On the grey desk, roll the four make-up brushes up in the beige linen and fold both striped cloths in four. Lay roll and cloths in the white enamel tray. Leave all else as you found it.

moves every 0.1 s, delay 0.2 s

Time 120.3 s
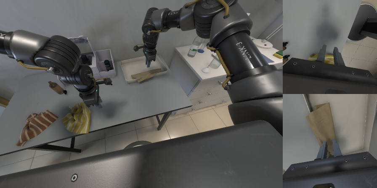C555 R506613391496599512468488594014e549524339 L440613309500600500524500403024e386515299 E489555

hold
hold
hold
hold
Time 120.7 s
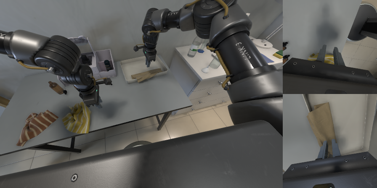C555 R506613391496599512468487594015e549524339 L440613309500600500524500403024e386515299 E489555

hold
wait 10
R502508504499500499516
R503516507497500499532
R504522508496500499500e489524504
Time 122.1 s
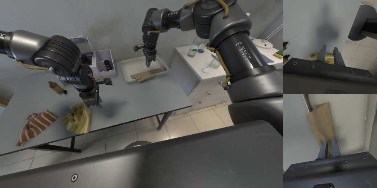C555 R506614391496599512468487594015e549524339 L440613309500600500524500403024e386515299 E489555

R504521508497500499540e489526504
R503521505497500499531e487526503
R501520503497500499500e485521501
R500521502497500499500
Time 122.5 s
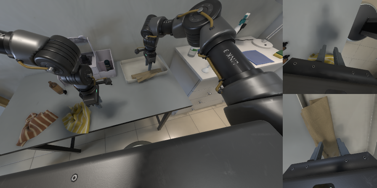C555 R507622394497600507468492594053e545532340 L440613309500600500524500403024e386515299 E489555

R500522502498500499500
R500521502498500499500e486523500
R500519500498500499500e486523497
R500515499
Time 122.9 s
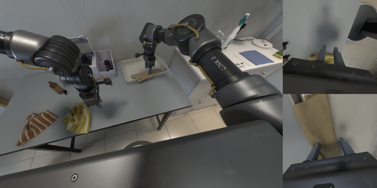C555 R507631396498600503468496595062e539541341 L440613309500600500524500403024e386515299 E489555

R500511500
R500509500
R500510500
R501511500
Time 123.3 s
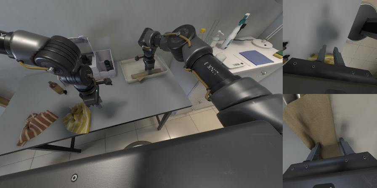C555 R507636396499600502468498595062e535548340 L440613309500600500524500403024e386515300 E489555

R500512501
hold
hold
hold
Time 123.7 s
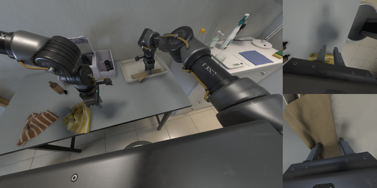C555 R507636396499600501468499595062e534549341 L440613309500600500524500403024e386515300 E489555

R500512502501500500497
hold
hold
hold
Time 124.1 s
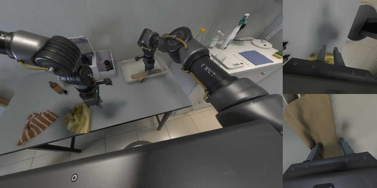C555 R507636396500600500468500595062e533550340 L440613309500600500524500403024e386515300 E489555

R500511502502499501497
hold
R500511503502500501497
hold
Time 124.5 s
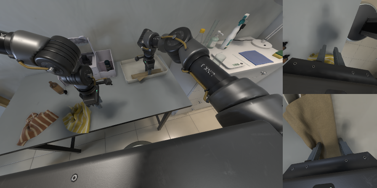C555 R507636395500600500468500595056e532550340 L440613309500600500524500403024e386515300 E489555

R500511503502500500497
hold
R500511502502500500497
hold
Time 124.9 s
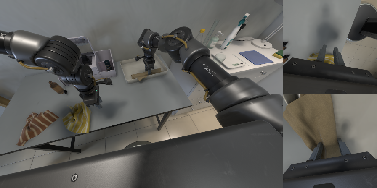C555 R507637395500600500468500595050e533549340 L440613309500600500524500403024e386515300 E489555

R500500501501500501497
hold
R500501501500500500497
hold
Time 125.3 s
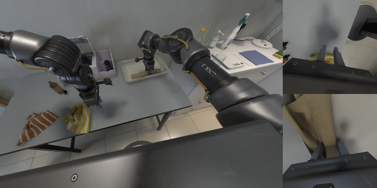C555 R507639396499600501468499595044e534550340 L440613309500600500524500403024e386515300 E489555

R500500500501500500497
hold
R500500500500500500497
hold
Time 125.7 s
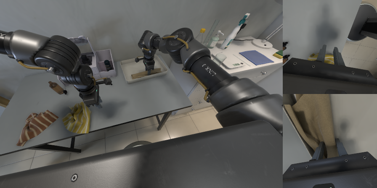C555 R507639395499600502468498595038e534550340 L440613309500600500524500403024e386515300 E489555

R500501500500500500497
hold
R500500500500500500497
hold
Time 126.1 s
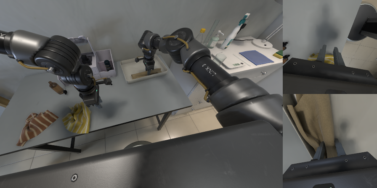C555 R507639395500600502468498595032e534550340 L440613309500600500524500403024e386515300 E489555

R500501500500500500497
hold
hold
hold
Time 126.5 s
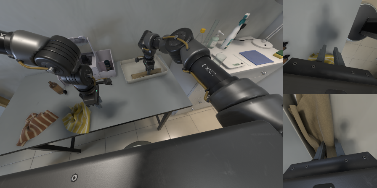C555 R507639395500600501468498595029e534550340 L440613309500600500524500403024e386515299 E489555

hold
R499496501
R499492501501500500500
R499489501
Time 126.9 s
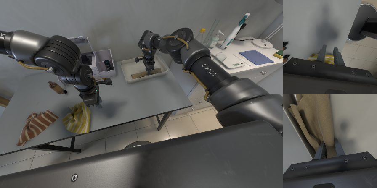C555 R507639395499600501468498595029e534550340 L440613309500600500524500403024e386515300 E489555

R499487501
R499486500501500501500
R498486500501500501497
R499485501
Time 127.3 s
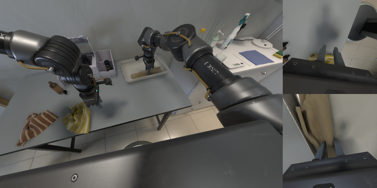C555 R507634396499600503468497595027e535548340 L440613309500600500524500403024e386515299 E489555

R498484500
R498482500501500500500
R498482500501500500497
R500488500
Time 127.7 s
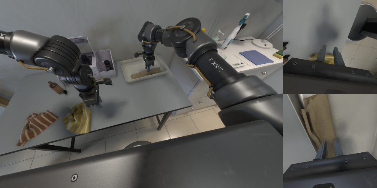C555 R506628396499600503468496595024e536543340 L440613309500600500524500403024e386515299 E489555

R500495500500500500497
hold
R500500500500500500497
hold
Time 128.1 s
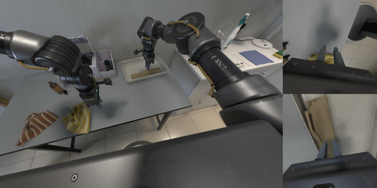C555 R506624396499600504468495595018e537540340 L440613309500600500524500403024e386515300 E489555

R500500500500500500497
R500500500
R500500500500500500497
hold
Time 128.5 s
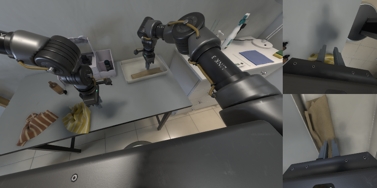C555 R506624396499600504468495595012e537540340 L440613309500600500524500403024e386515300 E489555

R500500500500500500497
hold
hold
hold
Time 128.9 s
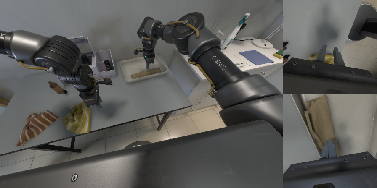C555 R506624396499600504468495595000e537540340 L440613309500600500524500403024e386515299 E489555

hold
hold
hold
hold
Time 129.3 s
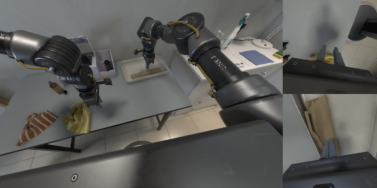C555 R506624396499600504468496595000e537540340 L440613309500600500524500403024e386515299 E489555

hold
hold
hold
hold
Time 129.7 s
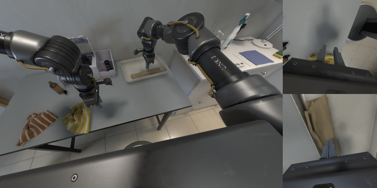C555 R506624396499600504468496595000e537540340 L440613309500600500524500403024e386515299 E489555

hold
hold
R500499498 B501500500
R499499497 B502500499
R500500496 L501500501 B504500498
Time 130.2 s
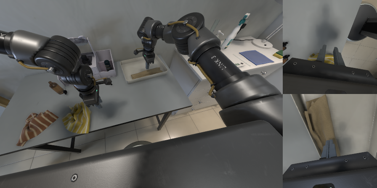C555 R506624396499600504468496595000e537540340 L440613309500600500524500403024e386515299 E489555

R500501494 B506500497
R500500492 L502500501 B509500497
R498500491500499500500 L501500501500501500500 B510500496
R497500489 B511500496
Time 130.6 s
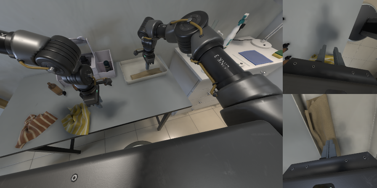C555 R506624394499600504468495595000e539539340 L440613309500600500524500403024e386515299 E489555

R496500487500499500500 L500500500 B512500495
R496499486500499500500 B514500495
R497500486500499500500 L502500500 B515500494
R496501485499499500500 B516500494
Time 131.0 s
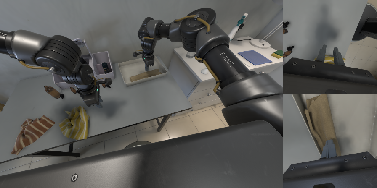C555 R504624389499600505467495594000e543537341 L440613309500600500523500403024e387515299 E489555

R496500484500498500500 L501500501 B517500493
R495499483 B518500493
R495500483500499500500 B517500492
R495500483499498500500 L501500500 B517500492
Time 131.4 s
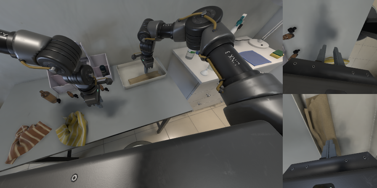C555 R503624383499600505465495593000e547536341 L441613309500600500523500403024e387515299 E489555

R495500483 B517500492
R495499484500499500500 B517500492
R494500484500498500500 B516500492
R495500485 B515500493
